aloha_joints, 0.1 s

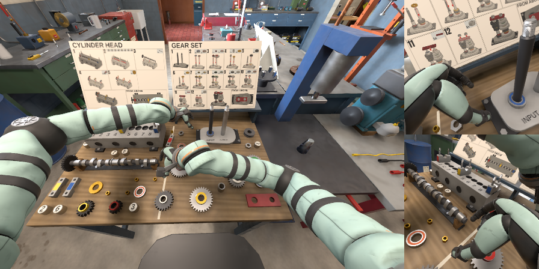R joints 55 17 -55 117 56 -94 106, 374 130 118, -17 47 -87, 94 34 0, 37, tips 13 5 105, 12 73 105, 5 37 62. L joints 81 46 -79 88 66 -45 98, 610 36 109, 0 -51 -86, -100 0 0, 33, tips 13 -8 104, 13 -70 105, 5 -37 62. Torso joints 245. Base. Head -1 41. Camera 142 -1 549, 66 -2 -75, -2 -100 0
[1.412, 0.798, -1.375, 1.535, 1.159, -0.779, 1.714, 0.41, 0.013, -0.008, 0.104, 0.013, -0.070, 0.105, 0.005, -0.037, 0.062, 0.953, 0.288, -0.963, 2.040, 0.984, -1.639, 1.853, 0.46, 0.013, 0.005, 0.105, 0.012, 0.073, 0.105, 0.005, 0.037, 0.062, 0.245, 0.000, 0.000, 0.000, -0.022, 0.720]

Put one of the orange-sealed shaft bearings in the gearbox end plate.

[1.412, 0.797, -1.375, 1.535, 1.158, -0.779, 1.714, 0.41, 0.013, -0.008, 0.104, 0.013, -0.070, 0.105, 0.005, -0.037, 0.062, 0.931, 0.175, -1.044, 1.947, 0.855, -1.601, 1.872, 0.46, 0.012, 0.005, 0.104, 0.012, 0.074, 0.105, 0.005, 0.037, 0.062, 0.245, 0.000, 0.000, 0.000, -0.023, 0.720]
